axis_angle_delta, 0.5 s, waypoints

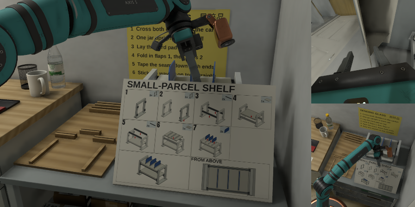R 702 -139 281, -24 -54 -80, 77 40 -50, 58. Base. Camera 33 -552 509, 71 60 -36, 64 -77 -2

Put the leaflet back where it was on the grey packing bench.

position: -9.3 -2.0 3.3; rotation: -0.47 -0.87 0.10 0.1; gripper: 11.0
base: 0.0 0.0 0.0
